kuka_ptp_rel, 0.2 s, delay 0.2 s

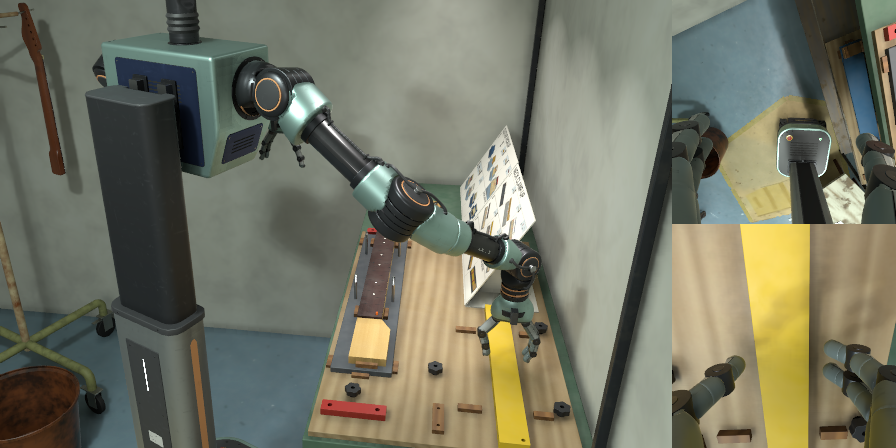R joints -9 55 54 66 -63 33, 289 -675 69, 0 0 -100, 41 -91 0, 70, tips 0 -44 145, 12 43 146, -12 43 147. L joints 38 -7 75 -6 -114 92, 593 181 278, 0 0 -100, 0 -100 0, 126, tips 0 75 145, 12 -74 147, -12 -74 147. Torso joints 890. Base. Camera -903 -993 936, 76 49 -42, 54 -84 0

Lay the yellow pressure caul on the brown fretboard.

R: PTP_REL {A1 3.39, A2 -2.43, A3 -4.87, A4 -2.17, A5 1.01, A6 -2.96}
R: GRIP(69.8)
L: PTP_REL {A1 -0.05, A2 0.01, A3 0.10, A4 0.00, A5 -0.03, A6 -0.01}
